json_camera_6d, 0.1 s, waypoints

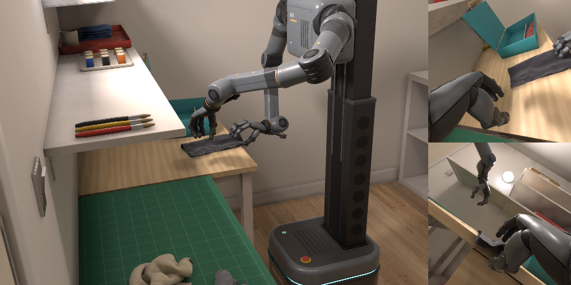R 110 -12 2107, -72 68 -13, -53 -66 -53, 47, tips 17 15 123, 26 79 125, 6 79 125, -15 79 121. L -30 -30 1827, 7 92 39, 70 23 -67, 35, tips 17 -21 124, 26 -72 125, 6 -72 125, -15 -73 121. Base. Camera 1581, -6 -92 -38
{"right": {"position": [0.110, -0.012, 2.107], "rotation": [0.450, 0.315, -0.836, -0.530, -0.659, -0.534], "gripper": 0.047, "thumb": [0.017, 0.015, 0.123], "index": [0.026, 0.079, 0.125], "middle": [0.006, 0.079, 0.125], "ring": [-0.015, 0.079, 0.121]}, "left": {"position": [-0.030, -0.030, 1.827], "rotation": [0.709, -0.316, 0.630, 0.702, 0.231, -0.674], "gripper": 0.035, "thumb": [0.017, -0.021, 0.124], "index": [0.026, -0.072, 0.125], "middle": [0.006, -0.072, 0.125], "ring": [-0.015, -0.073, 0.121]}, "base": [0.000, 0.000, 0.000]}

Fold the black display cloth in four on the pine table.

{"right": {"position": [0.105, -0.012, 2.104], "rotation": [0.450, 0.315, -0.836, -0.529, -0.659, -0.534], "gripper": 0.047, "thumb": [0.017, 0.015, 0.123], "index": [0.026, 0.078, 0.125], "middle": [0.006, 0.079, 0.125], "ring": [-0.015, 0.079, 0.121]}, "left": {"position": [-0.030, -0.030, 1.828], "rotation": [0.710, -0.317, 0.628, 0.700, 0.231, -0.675], "gripper": 0.035, "thumb": [0.016, -0.021, 0.124], "index": [0.026, -0.072, 0.125], "middle": [0.006, -0.072, 0.125], "ring": [-0.015, -0.073, 0.121]}, "base": [0.000, 0.000, 0.000]}
